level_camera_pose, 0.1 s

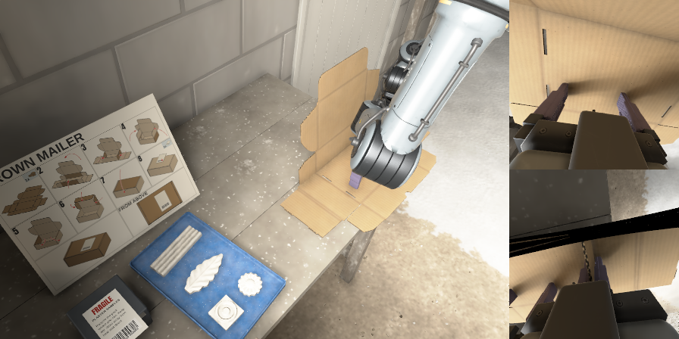R 414 824 900, -1 100 1, 70 0 72, 7. L 340 835 751, 0 100 0, 70 0 72, 93. Base. Camera 1630, 2 74 67, 100 -3 0
R603706475499600501570500572007 L585709438500600500570500572093 B500500500

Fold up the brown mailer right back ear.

R604708474500600500569499572006 L585710438500600500569500573094
